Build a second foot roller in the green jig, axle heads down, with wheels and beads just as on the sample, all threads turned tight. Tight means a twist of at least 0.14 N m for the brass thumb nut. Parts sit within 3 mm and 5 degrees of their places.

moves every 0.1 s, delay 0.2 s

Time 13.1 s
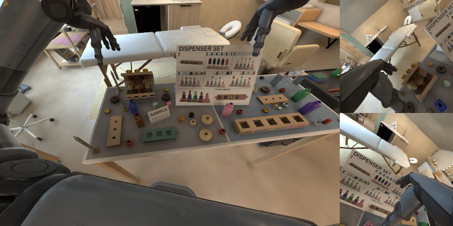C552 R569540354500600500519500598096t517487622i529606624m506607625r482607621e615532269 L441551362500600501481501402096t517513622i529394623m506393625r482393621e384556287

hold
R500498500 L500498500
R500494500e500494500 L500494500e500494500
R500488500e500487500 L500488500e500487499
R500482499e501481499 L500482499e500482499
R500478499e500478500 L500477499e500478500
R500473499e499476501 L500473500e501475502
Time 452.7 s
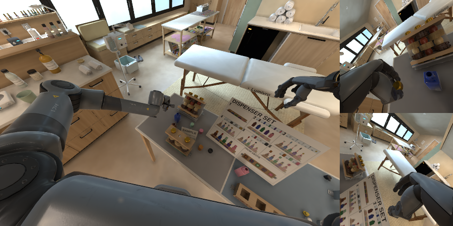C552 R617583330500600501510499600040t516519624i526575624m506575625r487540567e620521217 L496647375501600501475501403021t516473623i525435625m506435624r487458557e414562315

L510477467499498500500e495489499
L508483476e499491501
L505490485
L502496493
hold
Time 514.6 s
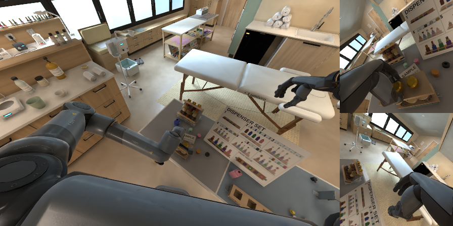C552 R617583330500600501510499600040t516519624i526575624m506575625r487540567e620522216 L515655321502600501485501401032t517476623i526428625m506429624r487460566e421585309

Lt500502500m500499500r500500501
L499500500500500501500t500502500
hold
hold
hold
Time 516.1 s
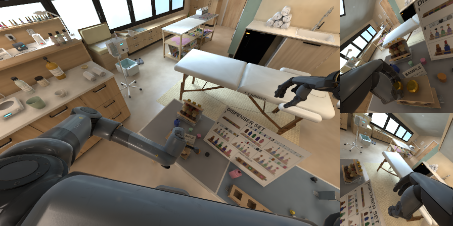C552 R617583330500600501510499600040t516519624i526575624m506575625r487540567e620522217 L515655321501600501471501404021t517473624i525435625m506434625r487460565e420584310

L499499499499552500500t500489497i500505499m500506498r500500497
L499499499499551500500t500488497r500500497e492456511
L500499500499548500500t500490498i500504499m500505498
L500499501499530499500t500497499i500501499m500502499r500500501
L500499501500512499500t500501500i500499500m500499500r500500502
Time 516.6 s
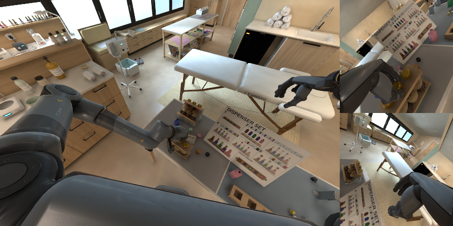C552 R617583330500600501510499600040t516519624i526575624m506575625r487540567e621522216 L515655320500600501406500467021t517472623i525435625m506435625r487460561e415561316

Lt500501500i500499500m500499500
L500499500500501500500t500501500i500498500m500498500
L500499500499501500500t500502500i500497500m500498500
Lm500498500
L500500501500496500500t500508500i501492500m500493500r500500501
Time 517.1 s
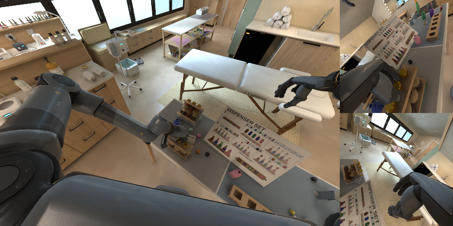C552 R617583330500600501510499600040t516519624i526575624m506575625r487540567e621522217 L515655320501600501402501478026t517475624i525433625m506432625r487460563e416558317

L500500500500488500500t500509500i501491500m500491500r500500502
L500500500500473500500r500500503e490526489
L500500499500458500500t500498500i500502500m500502500e495537487
L500500500501451500500
L501500500501449499500r500500501e514543490
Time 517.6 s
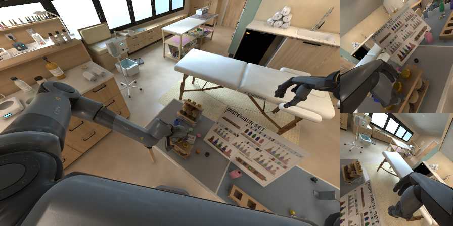C552 R617583330500600501510499600040t516519624i526575624m506575625r487540567e621522216 L515655321501600500424501435040t517482624i526426625m506425625r487460566e413568313

L502500500501450499500
L501500500501453500500e528538492
L500500500500470501500
hold
hold
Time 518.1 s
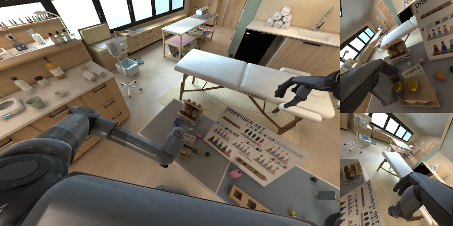C552 R617583330500600501510499600040t516519624i526575624m506575625r487540567e620522216 L514655321502600501487501401034t517479624i526428625m506428625r487460567e422588308

L499500500501500500500
hold
hold
hold
hold
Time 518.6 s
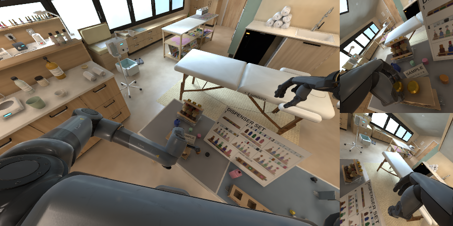C552 R617583330500600501510499600040t516519624i526575624m506575625r487540567e621522216 L515655321501600501488501401034t517479624i526428625m506428625r487460567e423588308

L500499499500501500500t499498500i500503500m500503500
L500499499t499492500i499508500m500509500
L500500500500501500500t500489500i499510500m500506500
L500500500500502500500t500495500i500505500m500506500
Lt500499499i500500499m500502499
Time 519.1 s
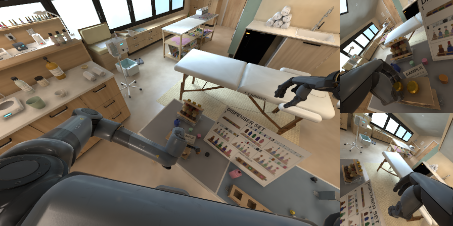C552 R617583330500600501510499600040t516519624i526575624m506575625r487540567e621522217 L515655321501600501487501401023t516474624i525435625m506434625r487460567e423588308

L500501500500505500500t501494498i500502499m500504498r500500499
L500501500500523500500t501488497i500505499m500506498r500500497
L500500499500541500500t501488497m500506498e476466508
L499500499500549500500t500490498i500504499m500505498r500500497
L499500499499552500500t500489498m500506498r500500497
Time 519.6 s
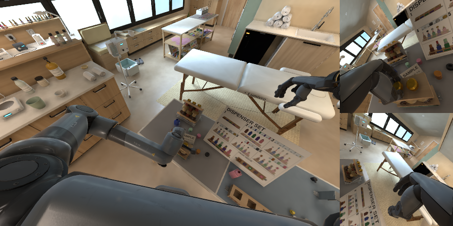C552 R617583330500600501510499600040t516519624i526575624m506575625r487540567e621522217 L515655321501600502447502416021t517473623i525436625m506435625r487460564e417580310

L499500499499552500500t500488497i500505498r500500497e493456512
L499500500500548500500t500490498i500504499m500505499
L500499501500530500500t500497499i500501500m500502499r500500501
L500499501499512500500t500501500i500499500m500500499r500500502
Lt500502500i500499500m500499500
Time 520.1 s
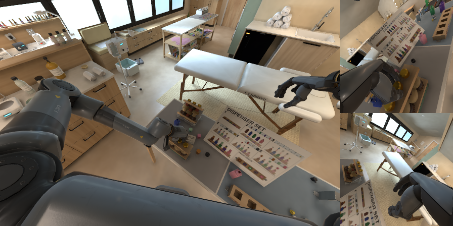C552 R617583330500600501510499600040t516519624i526575624m506575625r487540567e620522216 L515655320501600502403501474021t517473624i525435625m506435625r487460561e415560316

L500500499500501500500t500502500i500498500m500498500
L500500500500501500500t500502500i500497500m500497500
hold
L500500501500496500500t500507500i501492500m500492500r500500501
L500500500500489500500t500508500i501490500m500491500r500500503
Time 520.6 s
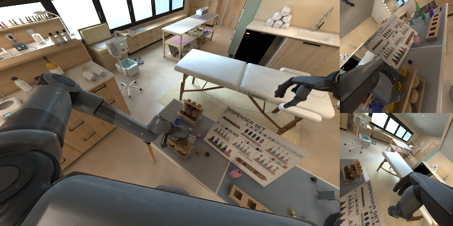C552 R617583330500600501510499600040t516519624i526575624m506575625r487540567e621522217 L515655320501600501402501478028t517476624i525432624m506432624r487460563e416559317

L500500499500473500500e490528488
L500500499500457500500t500497500i500502500m500502500e493538486
L500500500500451499500r500500501
L501499500501449499500r500500501e514542490
L501500501501449500500
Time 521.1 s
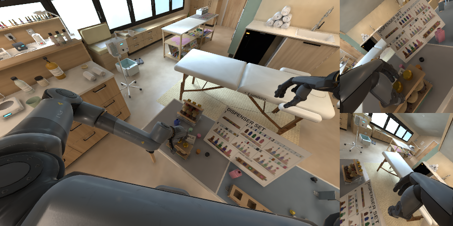C552 R617583330500600501510499600040t516519624i526575624m506575625r487540567e621522217 L515655321501600500431501428037t517480624i526427625m506427625r487460566e413574311

L501500501501453500500e528538492
L501500500501471500500
L500500499501490501500
L499500499
hold
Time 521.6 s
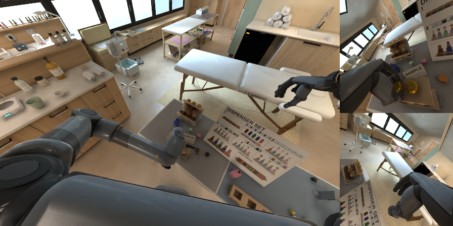C552 R617583330500600501510499600040t516519624i526575624m506575625r487540567e620522217 L514655321501600501488501401033t517478624i526429625m506428625r487460567e422588307

hold
hold
hold
hold
L500500501t500497500i500502500m500503500
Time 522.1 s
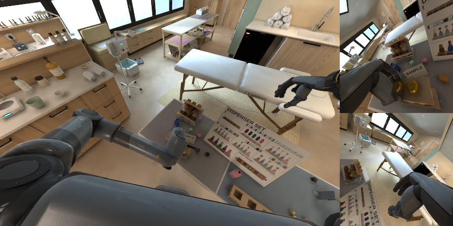C552 R617583330500600501510499600040t516519624i526575624m506575625r487540567e620522216 L515655321501600501488502401033t517478624i526429625m506428625r487460567e423589308

L500500501500501500500t500492500i499508500m500508500
Lt500498500i500501500m500501500
L499500500500502500500t500494498i500502499m500502499r500500499
Lt501491497i500502499m500503498r500500497
L500500500500505500500t501488497i500505499m500505498
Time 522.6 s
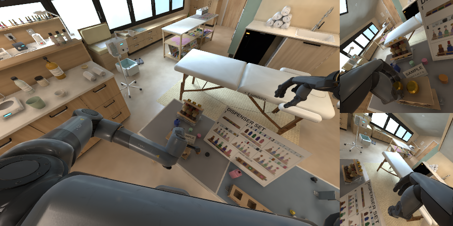C552 R617583330500600501510499600040t516519624i526575624m506575625r487540567e621522217 L515655321501600501486502401025t517473623i525432624m506432624r487460566e422588308

L500499500500522500500r500500497
L500499500500541500500t500490498i500504499m500505499r500500497e475466508
L499499500500550500500i500505499m500506499r500500497
L498500499499552500500r500500497e482457509
L499500499499552500500t500490497m500506498r500500497
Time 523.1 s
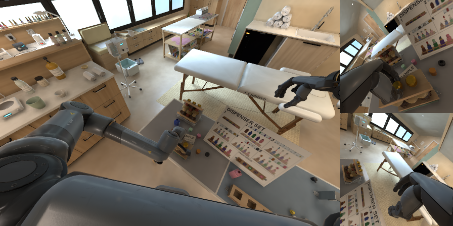C552 R617583330500600501510499600040t516519624i526575624m506575625r487540567e621522217 L515655321500600502438502421021t518471623i525434624m506433624r487460562e414577311

L500500500499548500500t500492498i500503499m500504498r500500498
L500499501499530500500t500497500i500501500m500501500r500500501
L500499501500512499500t500501500i500499500m500499500
Li500498500m500498500
L499500499499501500500t500501500i500498500m500498500
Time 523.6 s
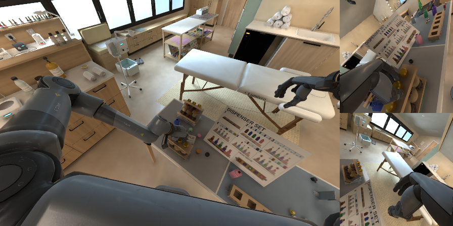C552 R617583330500600501510499600040t516519624i526575624m506575625r487540567e620522216 L515655320501600501403501477023t518473623i525434624m506432624r487460560e414560316

L499500500499501500500t500502500i500497500m500497500
hold
L501500501500496500500t500509500i501492500m500493500r500500502e500501500
L501500500500489500500t499511499m500493500r500500504
L500500499500473500500t499510500i501493501r500500505
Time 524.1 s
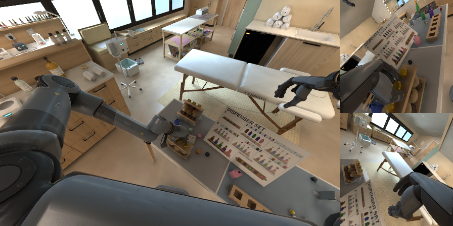C552 R617583330500600501510499600040t516519624i526575624m506575625r487540567e620522216 L515655321501600501404501473035t518478623i526427624m506427624r487460562e415559316

L500500499500457500500t499498500i500502500m500503500r500500504e493541484
L499500500501451500500t500494500i500501500m500502500
L500499500501449500500t500489499i500504499m500504499r500500499e515542490
L501500501501449500500t500497500i500503500m500502500r500500501
L502500501501453500500t500498500i500502500m500502500r500501500e528538492
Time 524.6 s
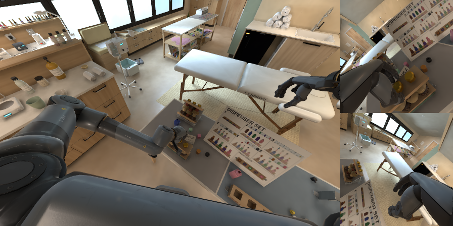C552 R617583330500600501510499600040t516519624i526575624m506575625r487540567e621522217 L515655321501600501454501411034t517477623i526427624m506427624r487460566e415579310

L501500500500471500500t500502501i500500501r500500501
Lt500499500
L499500499501498501500t501493499i500503500m500503500r500499498
Lt500501500i500501500m500500501r500500501
L499500500500500500500r500500501
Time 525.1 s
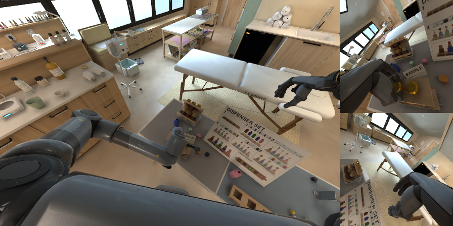C552 R617583330500600501510499600040t516519624i526575624m506575625r487540567e620522216 L515655321501600501488501401031t517476623i526428625m506429624r487460566e422589307

Lm500499500
hold
hold
hold
hold
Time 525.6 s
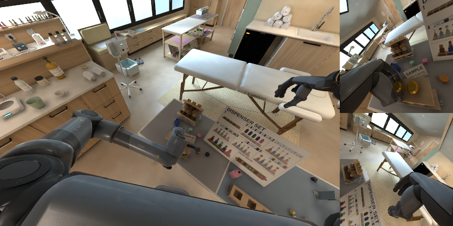C552 R617583330500600501510499600040t516519624i526575624m506575625r487540567e620522216 L515655321501600501489501401033t517478623i526429625m506429624r487460567e422589307

L500500499500501500500t500494500i499505500m500505500
Lt500489500m500510500
L500500500500501500500i499506500m500505500
L500500500500502500500t500501500i499506500m500502500
Lt500499499i500504499m500502499
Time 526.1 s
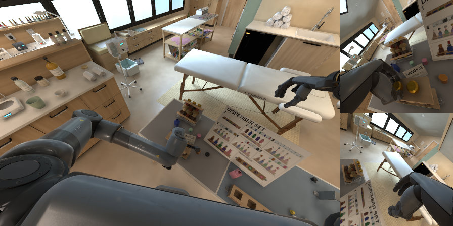C552 R617583330500600501510499600040t516519624i526575624m506575625r487540567e620522217 L515655321501600501487501401023t516473624i525433625m506433625r487460567e422589307

L500500500500505500500t501493498i500502499m500505498r500500499
L500500500500522500500t501487497i500502499m500506498r500500497
L500500500500541500500e476466508
L500500499500550500500i500504499r500500497
L499500499500552500500t500488497i500505499m500506498r500500497e482457510
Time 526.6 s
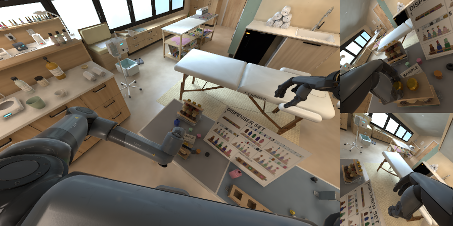C552 R617583330500600501510499600040t516519624i526575624m506575625r487540567e620522217 L515655321501600501447501415021t517472623i525435625m506434625r487460564e417582309

L499500499499552500500t500487497m500507498r500500497
L500500500499548500500t500490498i500504499m500506499
L500500501499531500500t500497500i500501500m500502500r500500501
L500500501499511500500t500501500i500499500m500500499r500500502
L500500499499503499500m500499500
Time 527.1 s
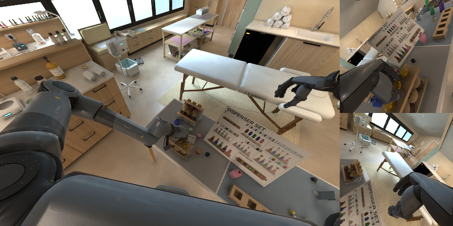C552 R617583330500600501510499600040t516519624i526575624m506575625r487540567e621522216 L515655320500600501403501475022t517473624i525435625m506434625r487460562e414561315

L499500499500502499500t500501500i500498500m500498500
Lt500501500i500497500m500497500
hold
L501500501500496500500t500507500i501493500m500493500r500500501
L501500501500488500500t500509500i501491500m500491500r500500502e496509496
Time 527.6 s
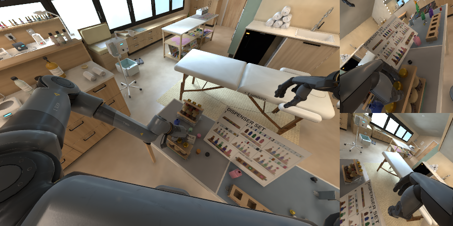C552 R617583330500600501510499600040t516519624i526575624m506575625r487540567e621522217 L515655320501600501402501478027t517475624i525432625m506431625r487460563e415560316

L501500500500473500500r500500503
L500500499500458500500t500498500i500501500m500502500
L499500499500451500500e503543486
L500499500501449500500
L502499501501449500500i500502500e524541491
